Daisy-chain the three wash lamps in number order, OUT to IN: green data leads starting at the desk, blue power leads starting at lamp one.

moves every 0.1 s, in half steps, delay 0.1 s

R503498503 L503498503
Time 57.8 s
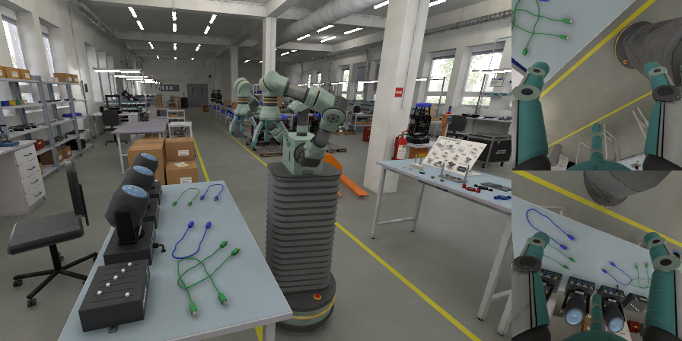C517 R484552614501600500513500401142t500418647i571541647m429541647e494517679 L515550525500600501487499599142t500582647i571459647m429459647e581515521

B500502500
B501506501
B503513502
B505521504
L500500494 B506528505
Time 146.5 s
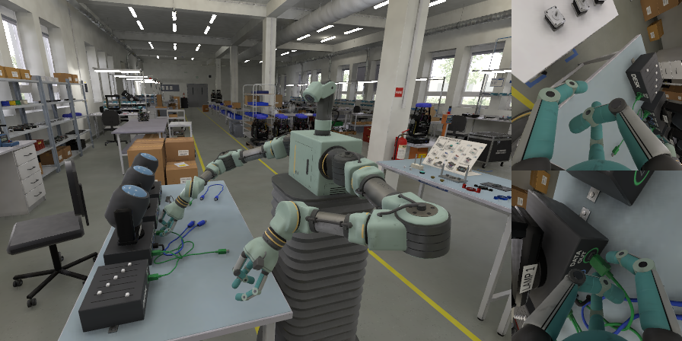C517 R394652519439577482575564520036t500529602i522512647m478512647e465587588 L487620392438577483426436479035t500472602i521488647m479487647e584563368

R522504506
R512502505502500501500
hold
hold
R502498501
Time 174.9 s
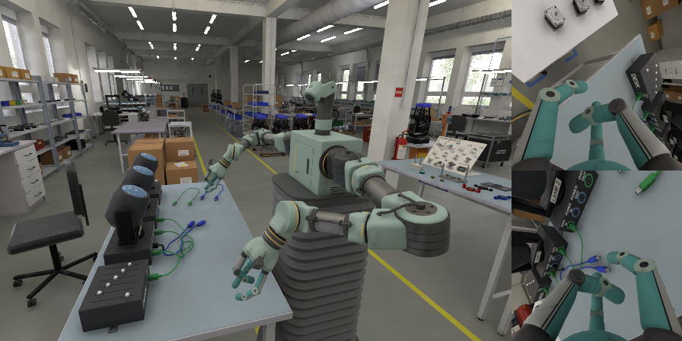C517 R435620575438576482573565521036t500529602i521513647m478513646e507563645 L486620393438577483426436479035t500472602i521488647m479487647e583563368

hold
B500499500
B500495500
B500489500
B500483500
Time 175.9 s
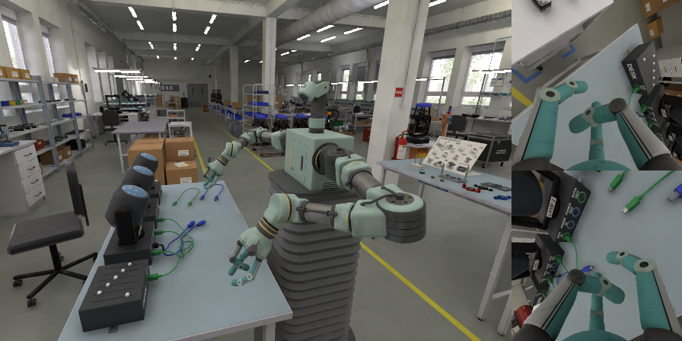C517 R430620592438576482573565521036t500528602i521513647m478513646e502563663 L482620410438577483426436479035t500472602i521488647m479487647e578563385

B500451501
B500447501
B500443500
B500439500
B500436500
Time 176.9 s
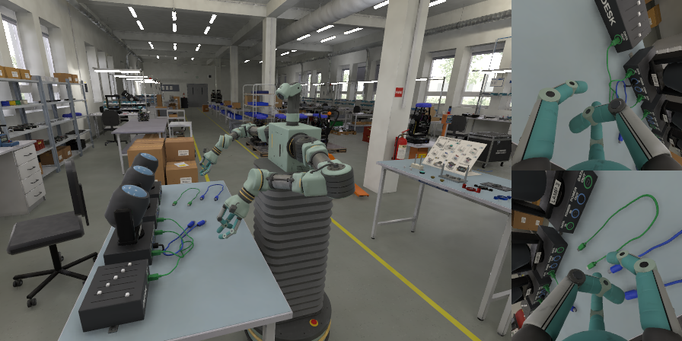C517 R413620653438576482573565521036t500529602i521513647m478513646e484563724 L465620471438577482426436479035t500472602i521488647m479487647e562563447

B500427500
B500428500
B500429500
B500430500
B500432501
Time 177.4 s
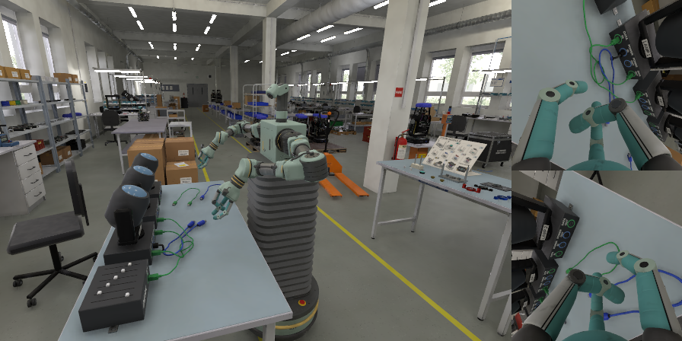C517 R402620690438576482573565521036t500529602i521513647m478513646e474563760 L454620507438577482426436479035t500472602i521488647m479487647e551563483

B500435501
B500437500
B500440500
B500444500
B500448500
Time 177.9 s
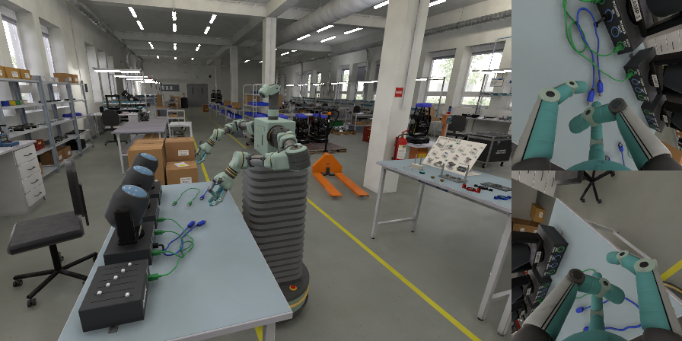C517 R393620723438576482573565521036t500528602i521513647m478513646e465563791 L445620541439577482426436479035t500472602i521488647m479487647e543563514

B500452500
L503500497501500502500 B500457501
B500463501
B500468500
B500473500
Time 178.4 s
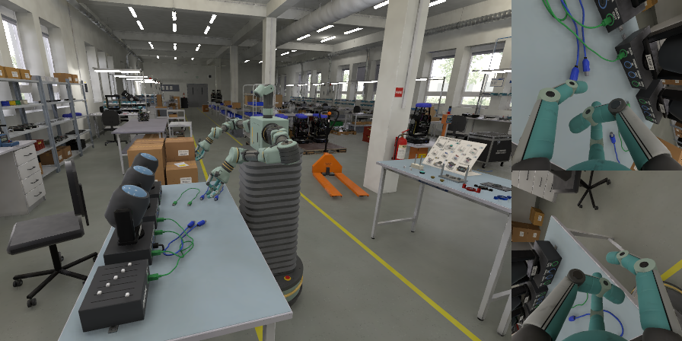C517 R387620743438576482573565521036t500529602i521513647m478513646e459563811 L439620560438576482427435479035t500472602i521488647m479487647e537563535

B500479500
L503498497 B500485500
B500490500
hold
hold
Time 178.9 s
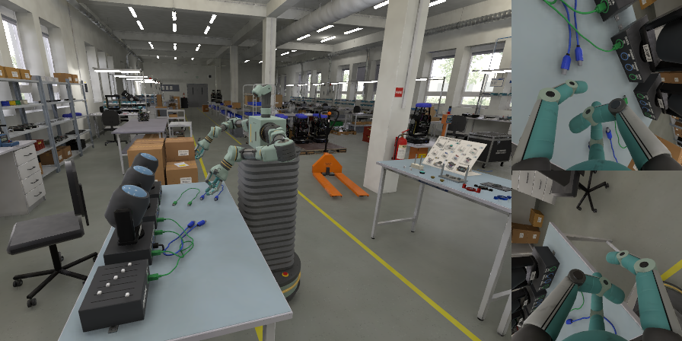C517 R385620748438576482573565521036t500529602i521513647m478513646e457563818 L438620566438576482427435479035t500472602i521488647m479487647e535563542

hold
hold
hold
hold
hold
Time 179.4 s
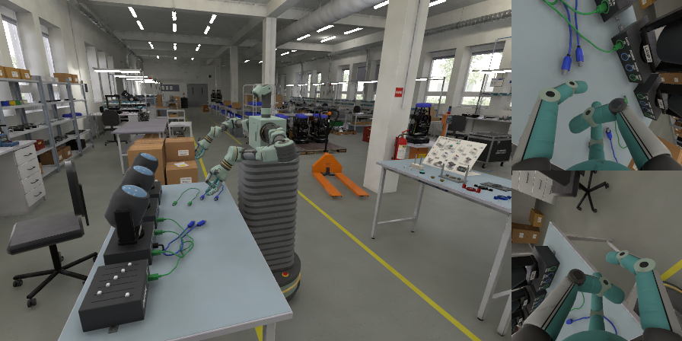C517 R385620748438576482573565521036t500528602i521513647m478513646e457563818 L438620565438576482427435479035t500472602i521488647m479487647e535563542

hold
hold
L501498502500498500500
L488504516500492500500
L470512535500480500500
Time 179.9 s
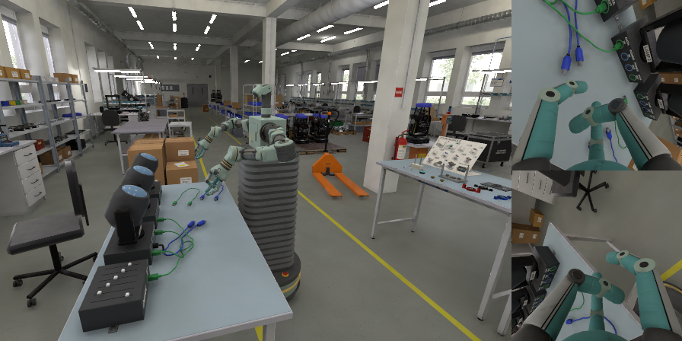C517 R386620748438576482573565521036t500529602i521513647m478513646e457563818 L437621566438576481427435477035t500472602i521488647m479487647e534563542

L443524563500464500500
L419532589500448500500
L401536606500438500500
L391538615499434502500
L391540617499432502500e250530625
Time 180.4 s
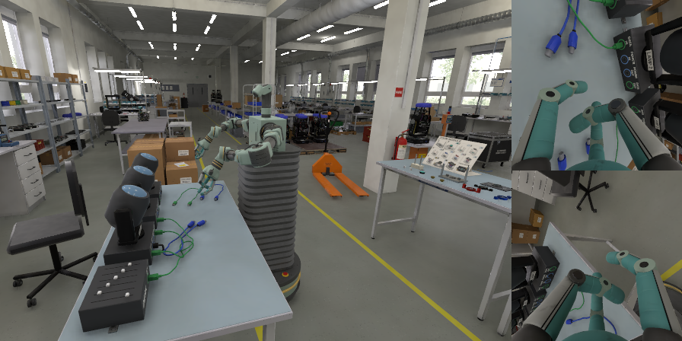C517 R385620748438576482573565521036t500529602i521513647m478513646e457563818 L422627581449577463437437455035t500472602i521488647m479487647e496571549

L392538619499432502500e271518648
L392538619499430502500
L393538617499432502500
L398538613499434502500
L403536606501438502500
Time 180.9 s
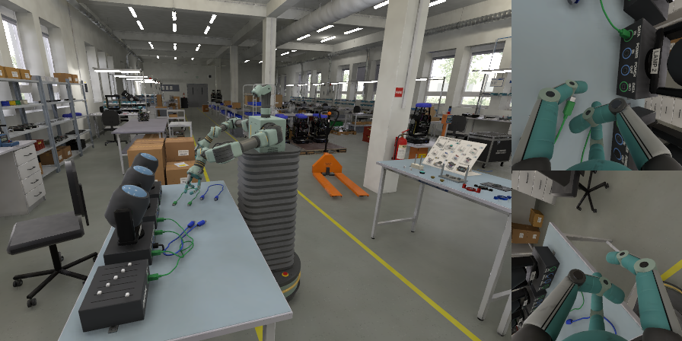C517 R385620748438576482573565521036t500529602i521513647m478513646e457563818 L399637606474576441468435431035t500472602i521488647m479487647e456574581

L412532595501444502500
L423528581501450502500
L433524572501456502500
L447520558502464501500
L460516544502472501500
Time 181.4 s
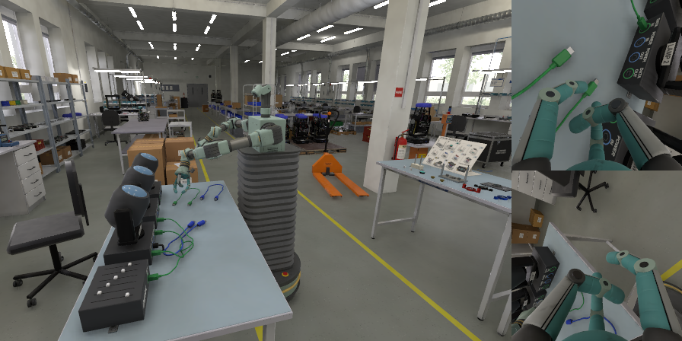C517 R385620748438576482573565521036t500528602i521513647m478513646e457563818 L384643622494576436492435424035t500472602i521488647m479487647e442578615

L478508525
L491504511500492500500
hold
hold
hold
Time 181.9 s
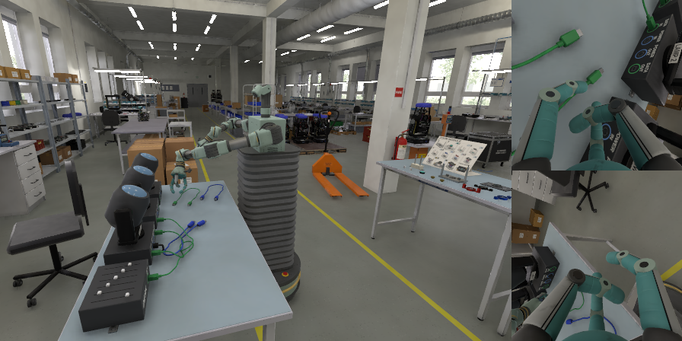C517 R385620748438576482573565521036t500529602i521513647m478513646e457563818 L382644625498577436497436424035t500472602i521488647m479487647e441580625

hold
L504506491
L505516480
L504532464501502502500
L503544451
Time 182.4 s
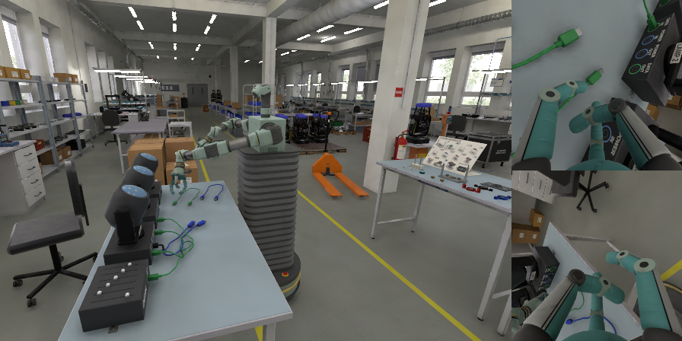C517 R385620748438576482573565521036t500529602i521513647m478513646e457563818 L382647622497576436496436424035t500472602i521488647m479487647e441582623

L503550449
L502546456
L504536468
L505524480
hold
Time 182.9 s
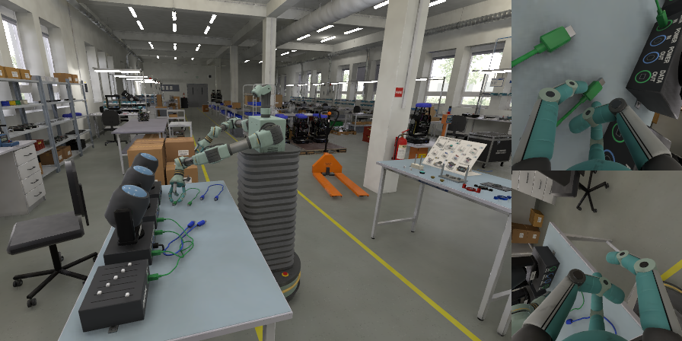C517 R385620748438576482573565521036t500528602i521513647m478513646e457563818 L381656614497577436496436424035t500472602i521488647m479487647e443587621

L505504495
hold
hold
L504496499
hold
hold
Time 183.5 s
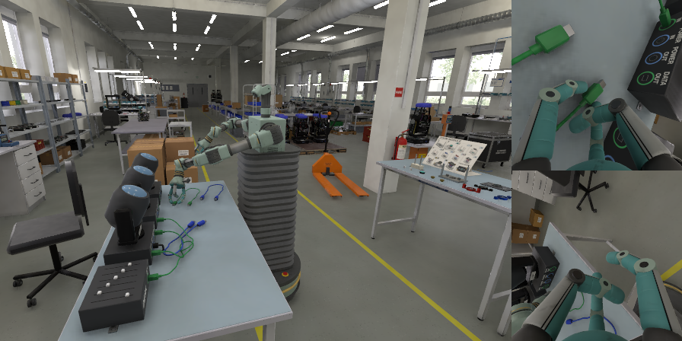C517 R385620748438576482573565521036t500529602i521513647m478513646e457563818 L381657614496577436496436424035t500472602i521488647m479487647e443588621

hold
L507494496
L507494494
hold
hold
hold
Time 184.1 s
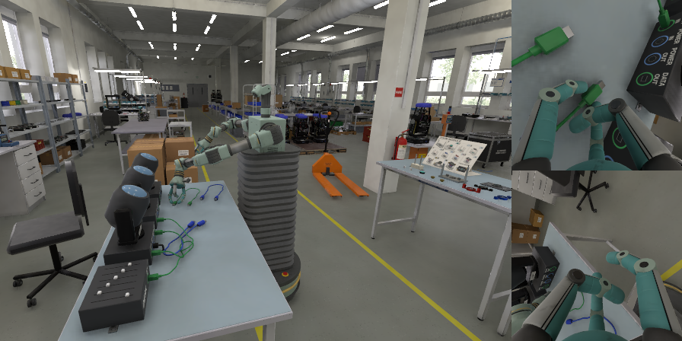C517 R385620748438576482573565521036t500529602i521513647m478513646e457563818 L382656613496577436496436424035t500472602i521488647m479487647e443587620

hold
hold
L506498498
hold
hold
L504498499
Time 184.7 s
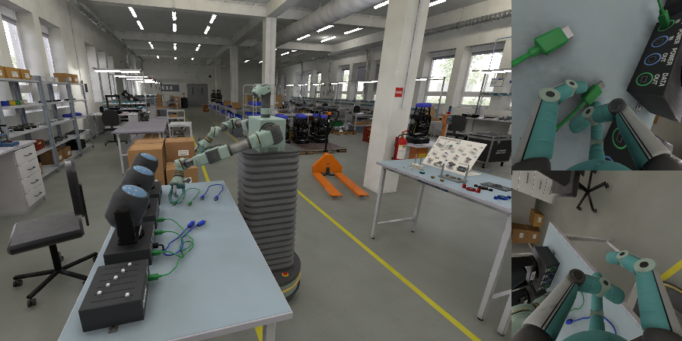C517 R385620748438576482573565521036t500529602i521513647m478513646e457563818 L382656613496577436496436424035t500472602i521488647m479487647e443587620

hold
hold
hold
hold
Li486508498m514509498
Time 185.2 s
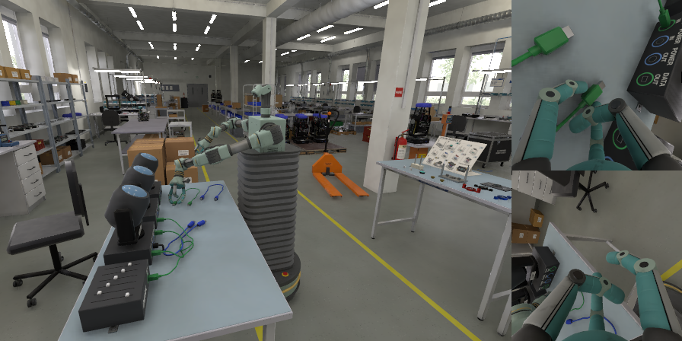C517 R385620748438576482573565521036t500529602i521513647m478513646e457563818 L381657613496577436496436424035t500472602i521488647m479488647e443588620

hold
Li485508497m515509497
Li484508496m517508495
Li482506494m519506493
Li480504493m520505493
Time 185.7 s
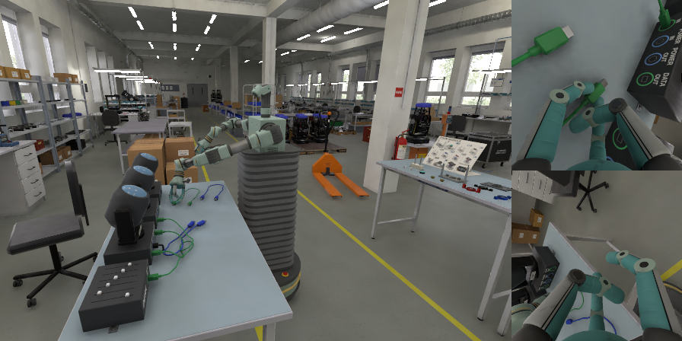C517 R385620748438576482573565521036t500528602i521513647m478513646e457563818 L381657613496577436496436424022t500472602i515497649m486497648e443588620

Li479502492m519503492
Lm519502492
hold
hold
hold
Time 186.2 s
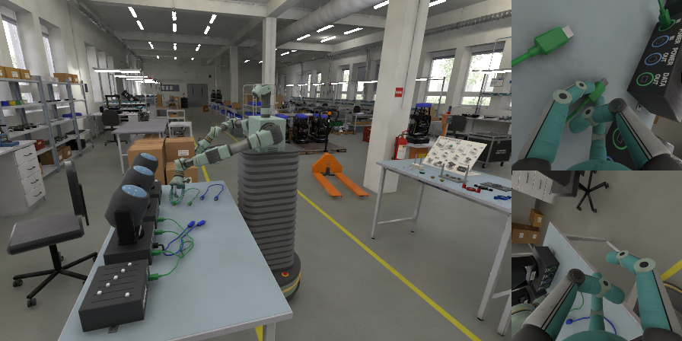C517 R385620748438576482573565521036t500529602i521513647m478513646e457563818 L381657613496577436496436424022t500472602i514496649m486497649e443588620

hold
hold
hold
L506478498
L506458498500502500500
L508440490500516500500
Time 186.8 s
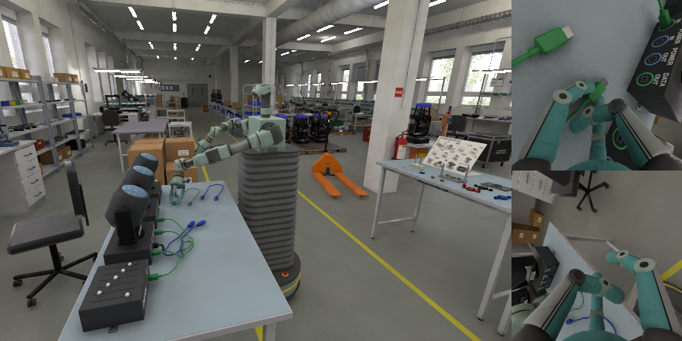C517 R385620748438576482573565521036t500529602i521513647m478513646e457563818 L382654613496577436496436424022t500472602i514496649m486497649e443586618

L511434478499534498500
L516448467499550498500
L520466459498562499500
L522484459498566499500
L519492457498568499500
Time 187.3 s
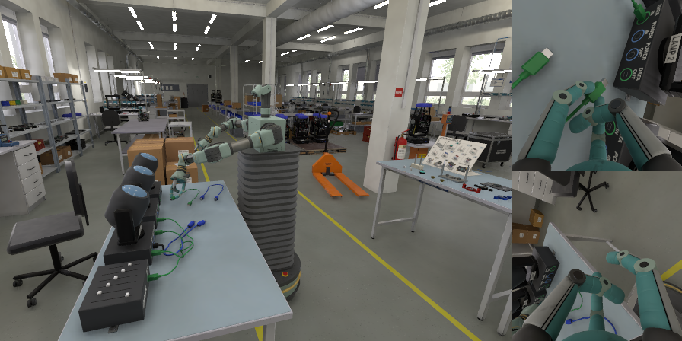C517 R385620748438576482573565521036t500529602i521513647m478513646e457563818 L383646608479576439475435428022t500472602i514496649m486497649e448581597

L520496459499568498500
L517500458499570498500
L517504458498570499500
L515506456498570499500
L513506455498570501500
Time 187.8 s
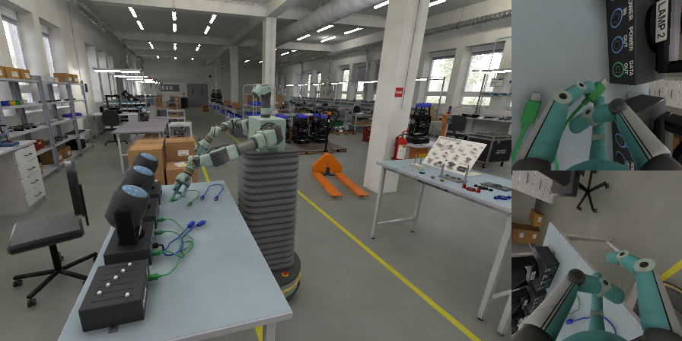C517 R385620748438576482573565521036t500528602i521513647m478513646e457563818 L385646600454576454444435449022t500472602i514496649m486497649e460580576

L508508452498568501500
L493514452498562501500
L478518456498552499500
L466518466498536501500
L465514478498520501500
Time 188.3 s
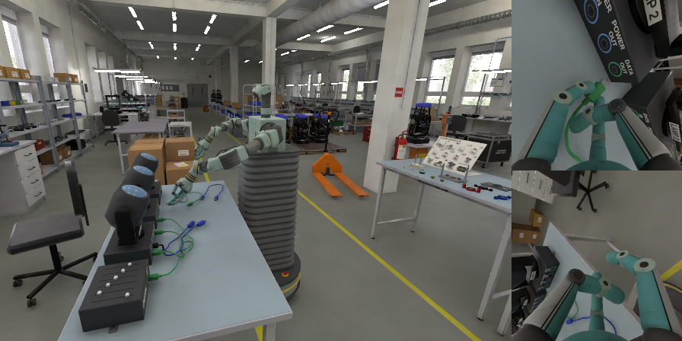C517 R386620748438576482573565521036t500529602i521513647m478513646e457563818 L383649592439576476428435478022t500472602i514496650m486497649e471579565

L476508488
hold
L499500498
hold
hold
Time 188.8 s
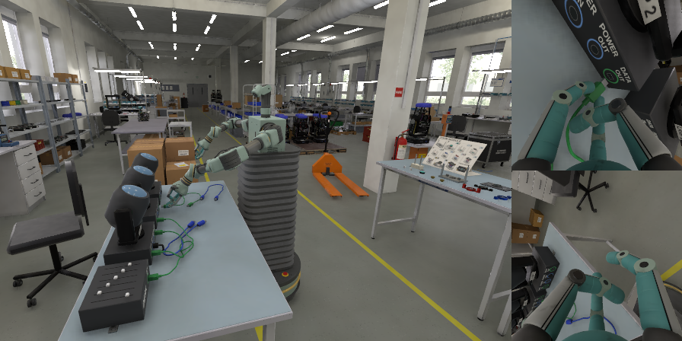C517 R385620748438576482573565521036t500529602i521513647m478513646e457563818 L379651590438575479427434483022t500472602i514496650m486497649e471580566

hold
hold
hold
L500500500
hold
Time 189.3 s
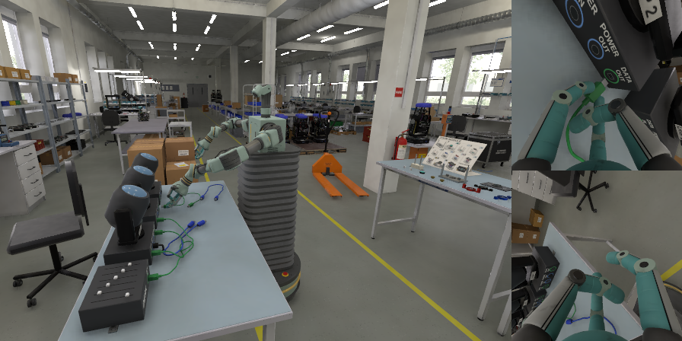C517 R385620748438576482573565521036t500529602i521513647m478513646e457563818 L379651590438575479427434482022t500472602i514496650m486497649e471580566

hold
hold
hold
hold
hold
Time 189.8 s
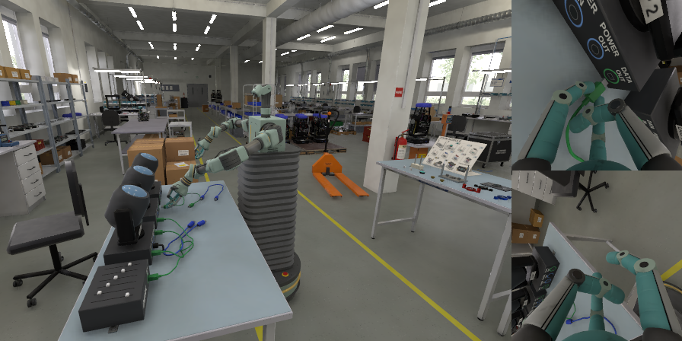C517 R385620748438576482573565521036t500529602i521513647m478513646e457563818 L379651590438575479427434482022t500472602i514496650m486497649e470580566

L499496498
L495494497499502498500
L491494496
L491494496499504498500
L491496496
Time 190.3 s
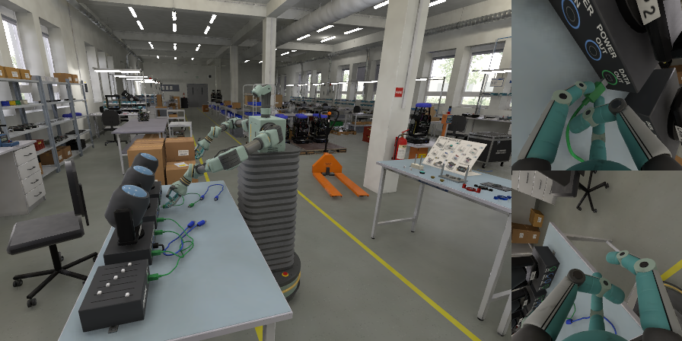C517 R385620748438576482573565521036t500529602i521513647m478513646e457563818 L377651590438576480426435483022t500472602i514496650m486497649e469579567

L493496496
L493496496
L493496496
L491496496
L488496495
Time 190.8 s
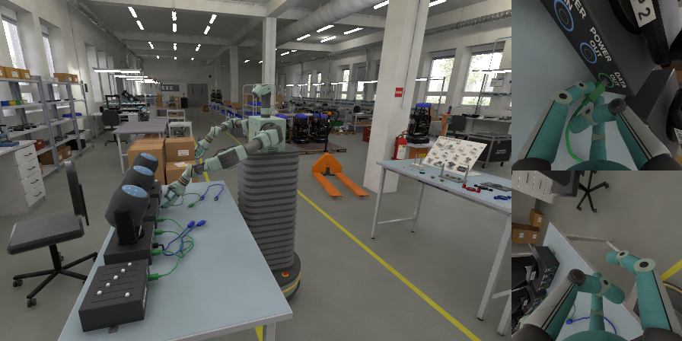C517 R385620748438576482573565521036t500529602i521513647m478513646e457563818 L375651589438576480426435484022t500472602i514496650m486497649e468579568

L486496495
L486494494
hold
L493496496
hold
